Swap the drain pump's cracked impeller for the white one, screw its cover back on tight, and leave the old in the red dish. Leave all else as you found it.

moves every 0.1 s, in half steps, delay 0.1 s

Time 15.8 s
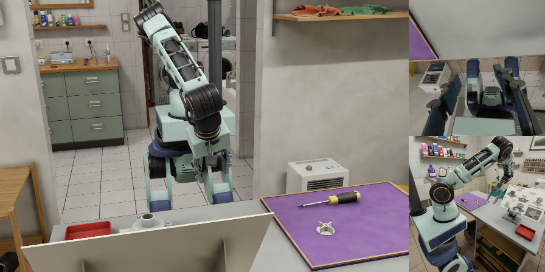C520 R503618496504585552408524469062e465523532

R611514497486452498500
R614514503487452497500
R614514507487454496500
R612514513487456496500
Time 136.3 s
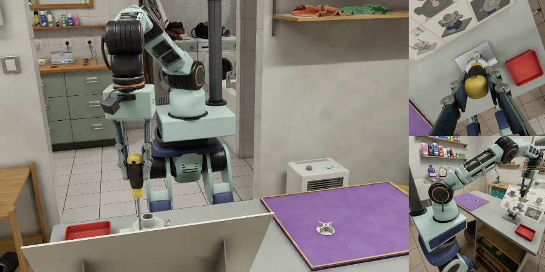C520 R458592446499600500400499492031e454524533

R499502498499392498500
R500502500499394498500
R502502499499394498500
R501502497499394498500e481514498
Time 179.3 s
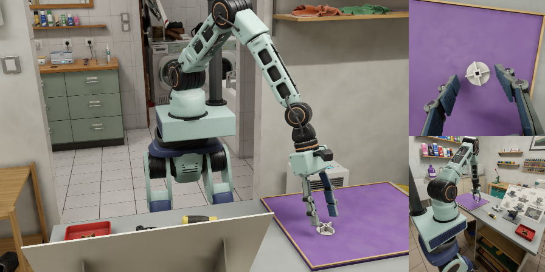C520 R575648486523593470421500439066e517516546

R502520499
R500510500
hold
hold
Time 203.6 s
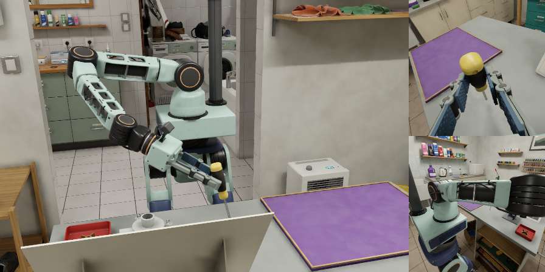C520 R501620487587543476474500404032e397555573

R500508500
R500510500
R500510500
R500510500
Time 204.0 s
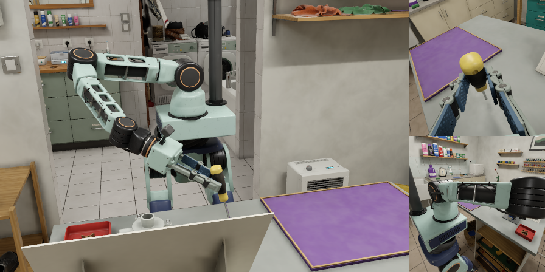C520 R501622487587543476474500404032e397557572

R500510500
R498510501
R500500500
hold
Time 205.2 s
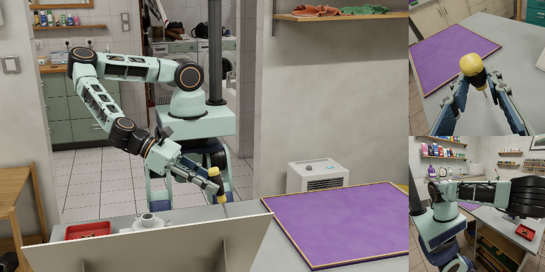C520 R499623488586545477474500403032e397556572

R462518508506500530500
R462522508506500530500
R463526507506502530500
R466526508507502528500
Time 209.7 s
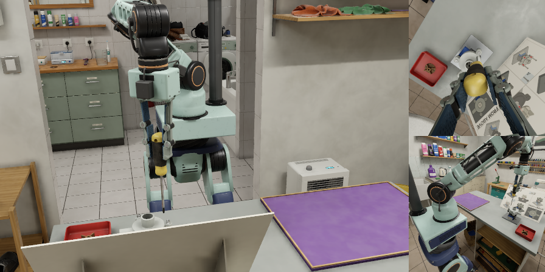C520 R470587460500600500592500460031e443518543

hold
R500502500
hold
hold
R500500500
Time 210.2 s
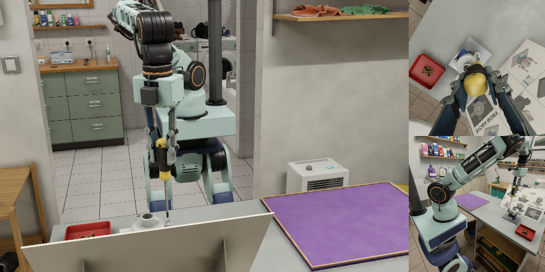C520 R471589460500600500592500460031e443518543

R500502500
R500504500
R500506500
R500506500
R500508500
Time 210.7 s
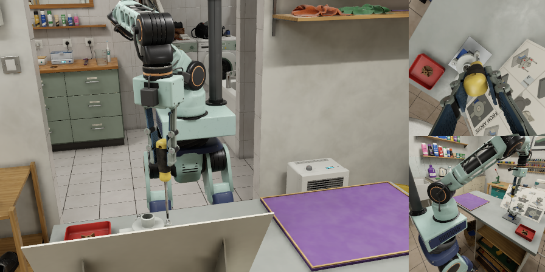C520 R471590460500600500592500460031e443518543

R500510500
R500508500e493506499
R500500500
hold
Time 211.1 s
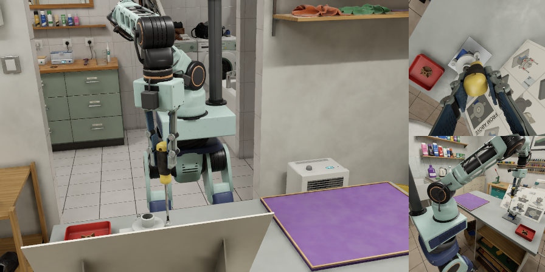C520 R471592460500600500592500460031e442519543

hold
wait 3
R500502500
R500504500500506500500
R501506502500544500500
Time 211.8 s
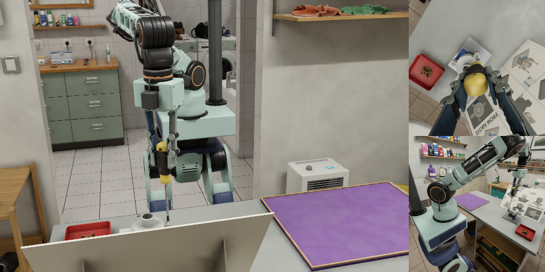C520 R471592460500600500592500460031e442519543

R501506502500584500500
R501506502500602500500
R503506501501606502500
R503506501501606502500
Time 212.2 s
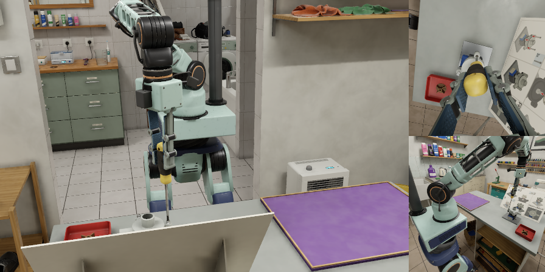C520 R471592461500600500560499420031e445515544

R503506501500606500500
R500506500500604500500
R502506499500604500500e521490501
R502506499501606502500
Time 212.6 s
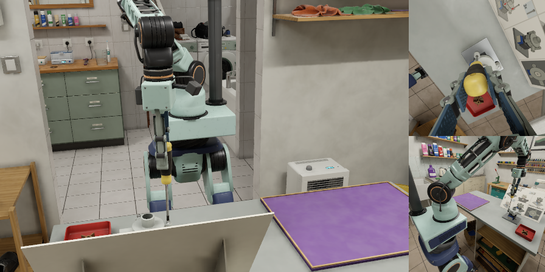C520 R471592461500600500485500401031e451511545

R502506499500606500500
R502504499500606500500
R502504499500606500500
R502504499501606502500
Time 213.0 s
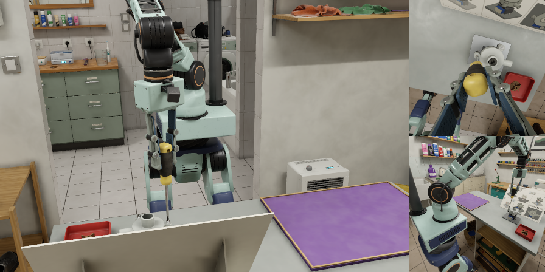C520 R472592461500600500419500441031e456509546

R502504499500606500500e520494499
R502506499500606500500
R502506499500606500500
R502506499501606502500
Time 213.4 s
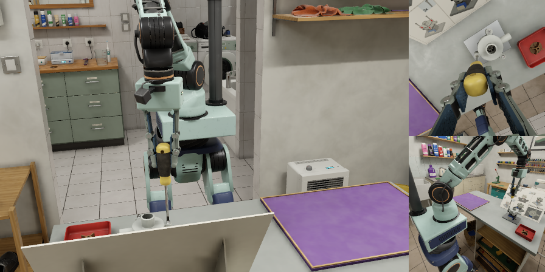C520 R472592461501600500401501517031e460507546

R502506499501604502500
R501506497500604500500e517496498
R499506498500606500500
R499506498500606500500
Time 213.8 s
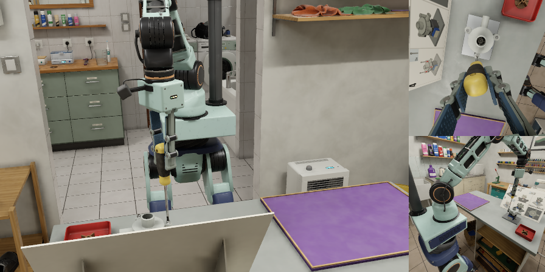C520 R472592460500600500443500582031e465506546

R499506498501606502500
R499506498501606502500
R500506500501606502500
R500506500501606502500e518498500
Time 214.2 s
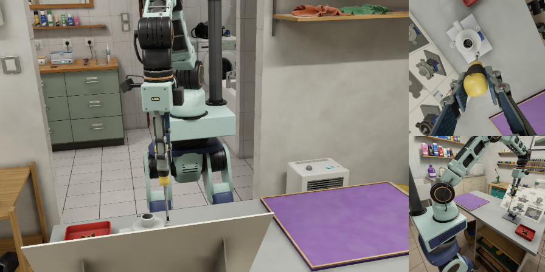C520 R472592460501600500519500598031e470505546

R500506500501600502500
R498506501501562502500
hold
R500506500
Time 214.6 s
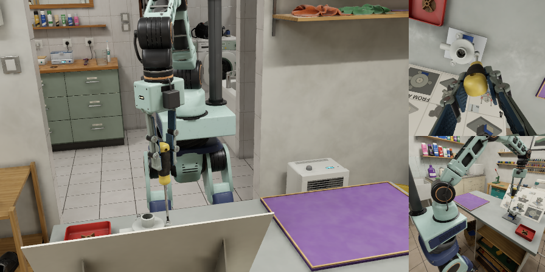C520 R472592460501600500575500566031e474504546

hold
R500504500
R498498501500490500500
R500492500500476500500
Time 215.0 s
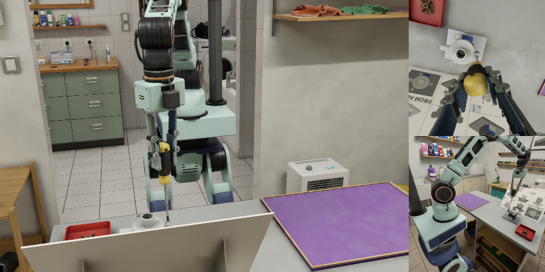C520 R472592460500600500576500565031e474504546

R500490500500444500500
R502494499501414502500
R500498500500400500500
R501500502500398500500e475504499
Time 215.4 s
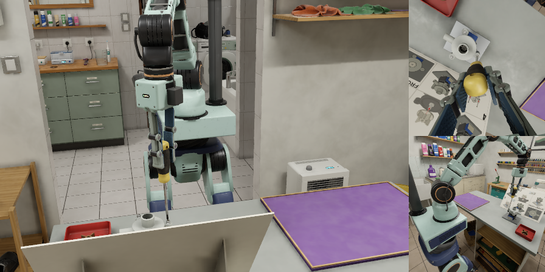C520 R472590460500600500544500590031e472504546

R501500502500396500500
R501500502502398499500
R503498501501398497500
R500500500499398498500
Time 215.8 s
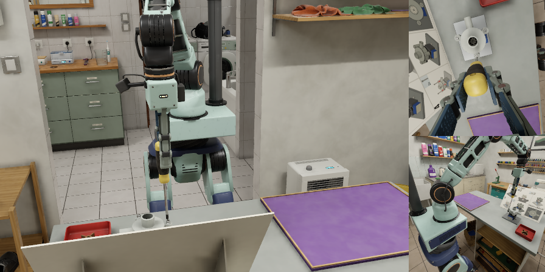C520 R472591460500600500468500595031e467505546

R501500502500398500500
R501500502500398500500e477506498
R500500500500398500500
R496500502500398500500
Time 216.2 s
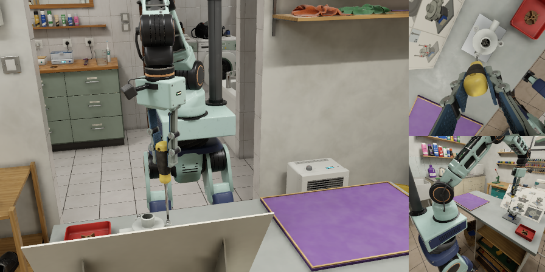C520 R472591461500600500411500545031e463506547

R498498501500398500500
R500500500500398500500
R500500500500398500500e474510498
R498500501500396500500
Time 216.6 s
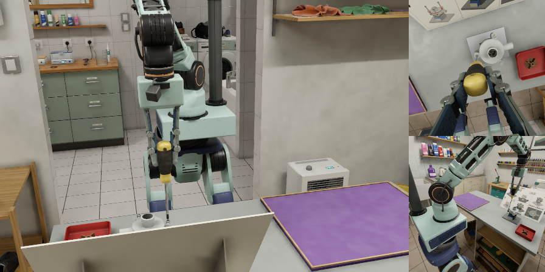C520 R472590461500600500405500470031e459508546

R498498501500396500500
R500500500500398500500
R499500498500398500500
R499500498500398500500e473518496
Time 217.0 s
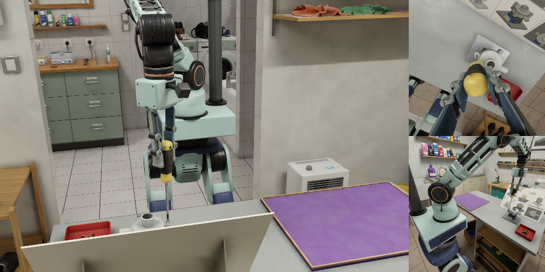C520 R472590461500600500453500411031e453510546

R497500499500398500500
R498500501500398500500
R500498500500396500500
R499500498500404500500
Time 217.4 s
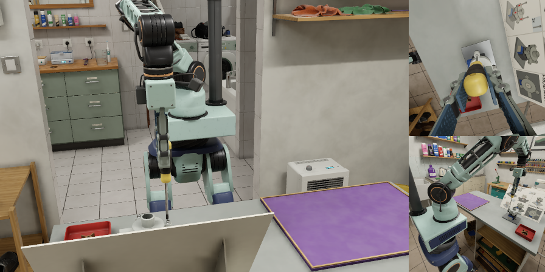C520 R471591461500600500529500404031e448513545

R501506497500440500500
R502512499499486498500
R501510502500542500500e500498500
R500504500500584500500
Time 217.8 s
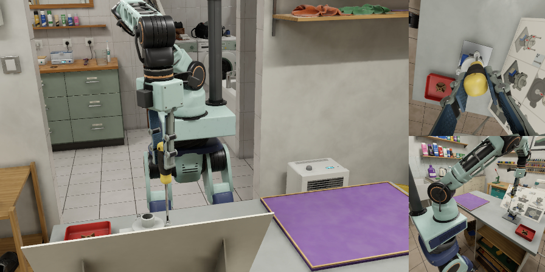C520 R472592460500600500567500426031e446515544

R501502502500602500500
R501502502500604500500
R503504501500604500500
R503504501500604500500
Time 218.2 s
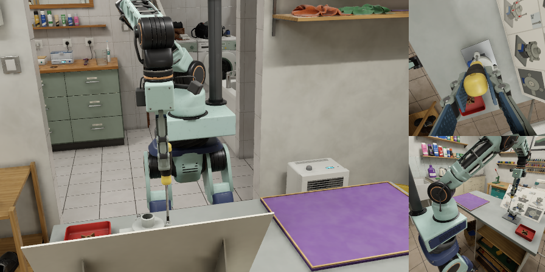C520 R471592461500600500503500400031e450512545

R502504499500604500500e521492501
R502504499500604500500
R502504499500606500500
R502504499500606500500
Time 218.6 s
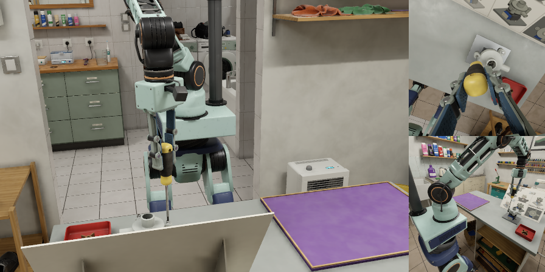C520 R472592461500600500431500428031e455509546

R502504499500604500500
R502504499500604500500e518492500
R502504499500604500500
R501504497500604500500
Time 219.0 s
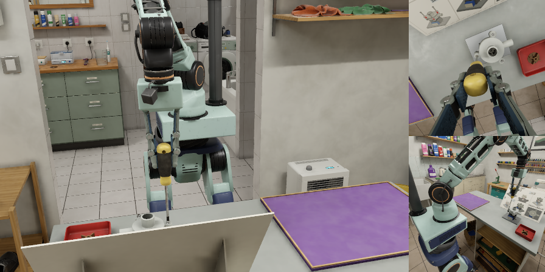C520 R472592461500600500400500499031e460507546

R501504497500604500500
R501504497500604500500
R502504499500604500500
R501504497500604500500e517498498
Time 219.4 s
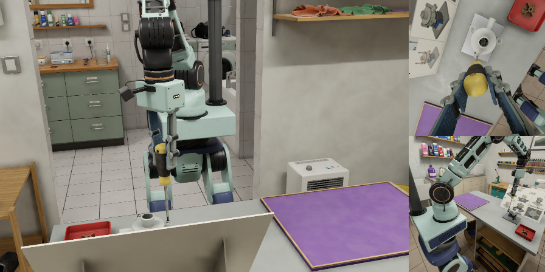C520 R472592460501600500429500571031e465506546

R501504497501604502500
R499504498500606500500
R500504500500606500500
R500504500501606502500
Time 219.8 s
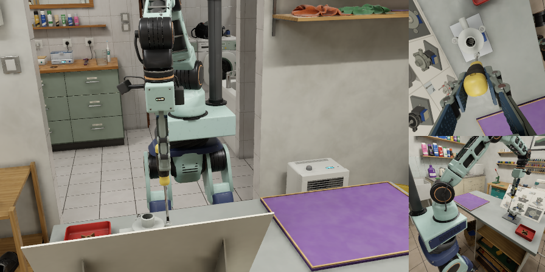C520 R472592460501600500501500600031e469505546

R500504500501604502500
R500504500501598502500e515500499
R500504500500560500500
R499504498500520500500
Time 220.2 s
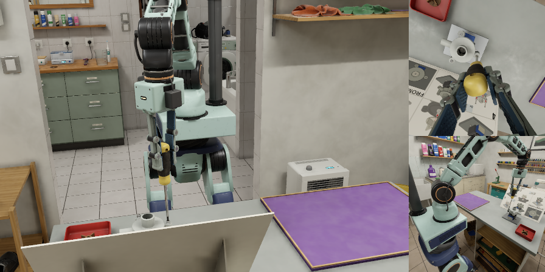C520 R472592460500600499571500570031e474505546

hold
R500504500
hold
R500504500500496500500
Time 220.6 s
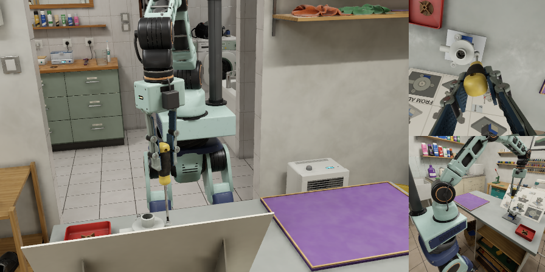C520 R472592460500600500578500563031e474505546

R499498498500488500500
R500492500500476500500
R500490500500444500500
R503494501500412500500
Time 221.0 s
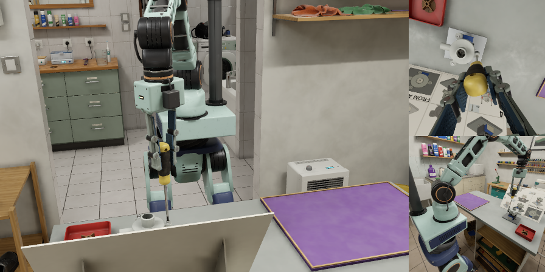C520 R472591460501600500572500570031e473504546

R500498500500398500500
R500500500500398500500
R501500502500398500500
R501500502500398500500e477504498
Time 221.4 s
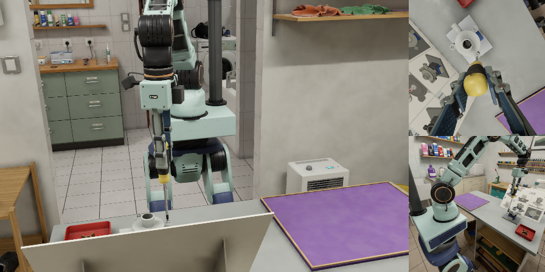C520 R472591460500600500508500600031e470505547

R501498502500398500500
R500498500500398500500
R501500502500398500500
R501500502500398500500
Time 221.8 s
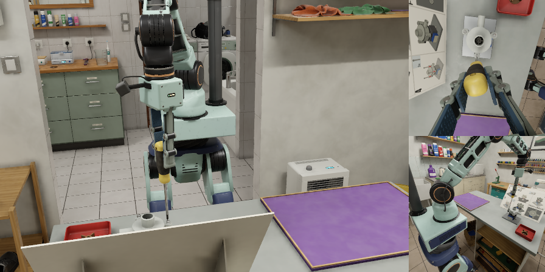C520 R472590460500600500436500577031e466505547

R498500501500398500500e474508498
R500500500502396499500
R498500501502398499500
R500500500500398500500
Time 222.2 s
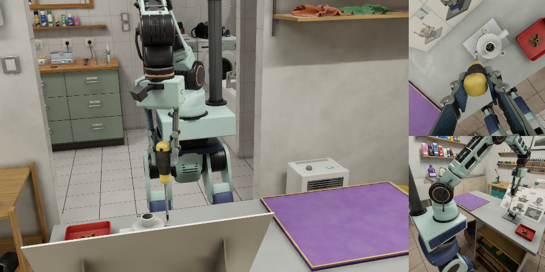C520 R472591461500600500400500510031e461507546

R498500501500396500500
R498498501500398500500e472510498
R498498501500400500500
R498500501500398500500
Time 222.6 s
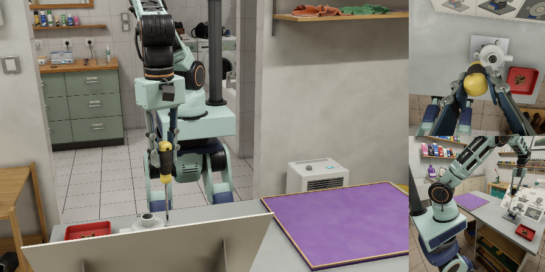C520 R472591461500600500422500437031e456509546

R500500500499398498500
R499500498500398500500
R499500498500396500500
R502500499500398500500e475518495
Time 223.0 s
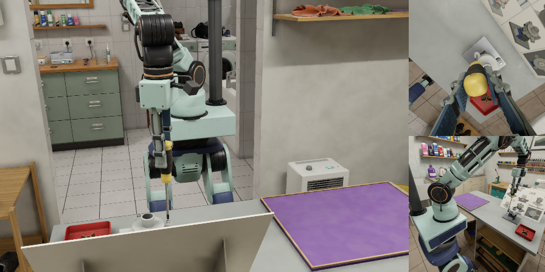C520 R471591461500600500489500401031e451511545

R499500498500398500500
R499500498500404500500
R500506500500442500500
R501512502500488500500
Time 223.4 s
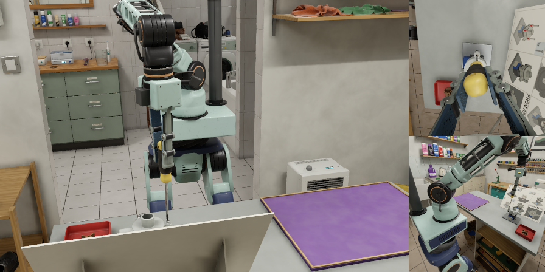C520 R471591460500600500561500421031e447515544

R500510500500540500500
R498504501500584500500
R501504502500602500500e518486504
R503504501501604502500
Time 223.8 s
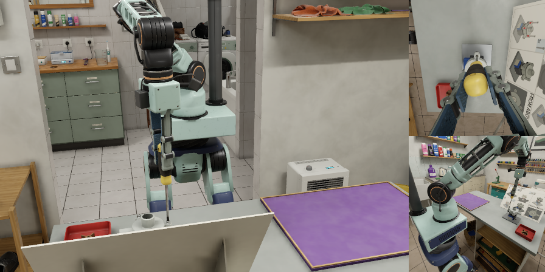C520 R471592461500600500540500408031e448514545

R503504501501604502500
R503504501500606500500
R501504502500606500500
R502504499500604500500e519490502
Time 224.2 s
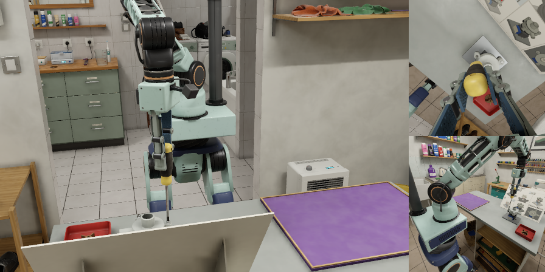C520 R472592461500600500463500407031e453510546

R502504499500604500500
R502504499500606500500
R502504499500604500500
R502504499500606500500
